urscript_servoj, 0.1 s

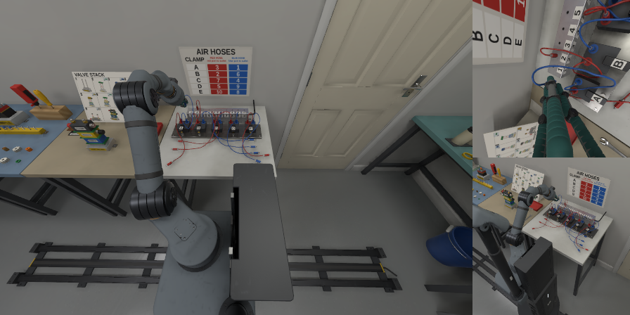R joints 37 43 38 77 -23 28 49, 254 -720 1017, 0 -67 -74, -83 41 -37, 15. Torso joints 721. Base. Head -89 52. Camera -59 94 1548, 1 -62 -79, -100 -1 0
servoj([0.6501, 0.7571, 0.6700, 1.3386, -0.4092, 0.4813, 0.8534])
rq_move(226)
set_torso([0.721])
set_base([0.000, 0.000, 0.0000])
set_head([-1.5604, 0.9083])

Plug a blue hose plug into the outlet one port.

servoj([0.6926, 0.7372, 0.7873, 1.2556, -0.4312, 0.3725, 0.8499])
rq_move(255)
set_head([-1.5585, 0.9078])
